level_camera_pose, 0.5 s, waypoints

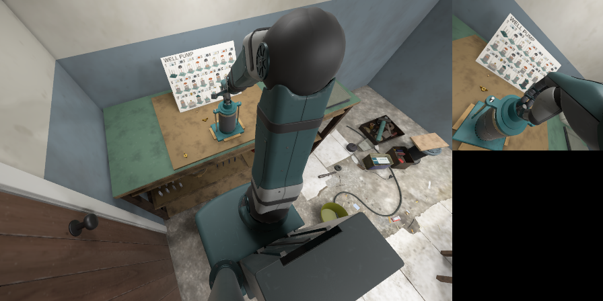R 3 557 597, 1 100 7, -21 -7 98, 13, tips 15 32 123, 21 60 126, 4 60 126. Base. Head -24 60. Camera 797, 0 86 50, 100 0 0
R501639399501600507479493598013t500500500i500500500m500500500 B500500500 E500500

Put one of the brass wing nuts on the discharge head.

R501631399501600507479493598015t501500501i500502500m500501499
